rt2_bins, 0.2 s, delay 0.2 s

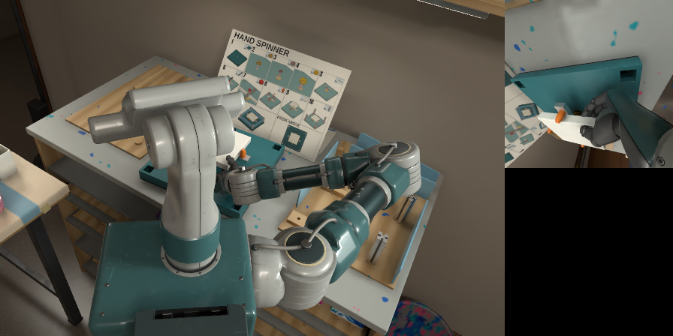R 544 -104 941, 99 13 -2, -3 9 -100, 12, tips 15 33 124, 25 59 125, 6 60 125, -10 43 56, -22 42 51. Base. Camera -275 -7 1708, 72 -14 -68, -11 -99 9

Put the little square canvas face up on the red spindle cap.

0 128 128 128 128 128 128 254 128 128 128 128 128 128 128 128 128 128 128 128 128 128 128 128 128 128
